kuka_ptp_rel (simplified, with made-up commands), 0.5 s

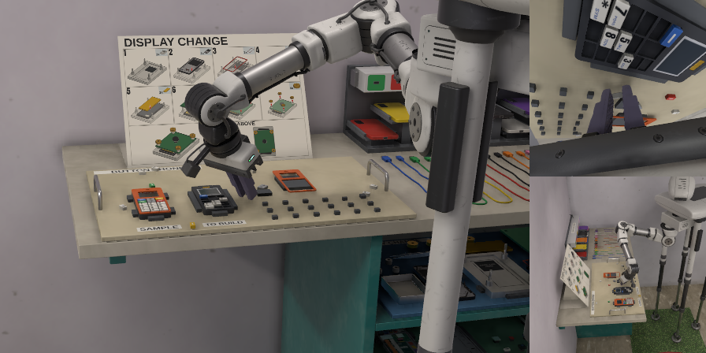R joints 36 106 -107 116 -92 96 -20, 669 31 33, 5 -50 -87, 99 13 -1, 14. Torso joints 645. Base. Camera -525 1120 633, 68 -65 -33, -68 -73 3

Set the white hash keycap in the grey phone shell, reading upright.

PTP_REL {A1 0.05, A2 -0.32, A3 -0.44, A4 0.27, A5 -0.80, A6 -0.52, A7 0.46}
GRIP(9.6)
